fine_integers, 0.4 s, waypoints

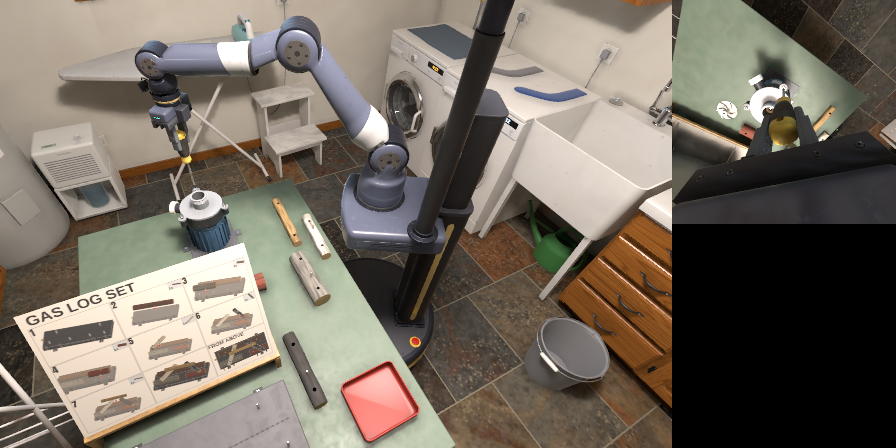R 636 28 1128, 0 1 -100, -21 -98 -1, 31. Base. Camera 197 848 1724, 0 -68 -74, -100 -4 5
63597,2795,112791,-31173,3271,-15,3114,0,0,0

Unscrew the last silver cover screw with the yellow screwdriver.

63148,2793,113950,-31236,3570,-115,2514,1,3,0
